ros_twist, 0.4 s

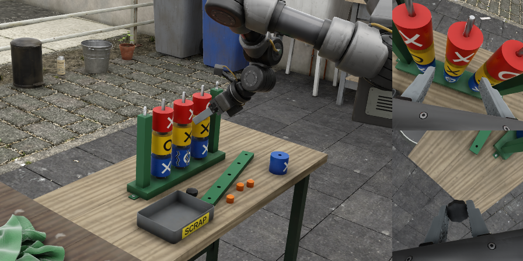R 444 -234 328, 0 0 -100, 75 66 0, 29. L 538 124 211, 73 -10 -68, -14 -99 0, 73. Base. Camera 56 1536 783, 31 -87 -38, -93 -36 6

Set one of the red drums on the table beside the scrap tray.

right_twist: {linear: {x: 0.000, y: 0.000, z: 0.000}, angular: {x: 0.00, y: 0.00, z: 0.00}}
right_gripper: {position: 0.018}
left_twist: {linear: {x: 0.125, y: -0.020, z: 0.004}, angular: {x: -0.03, y: -0.23, z: -0.29}}
left_gripper: {position: 0.073}
cmd_vel: {linear: {x: 0.000, y: 0.000}, angular: {z: 0.000}}
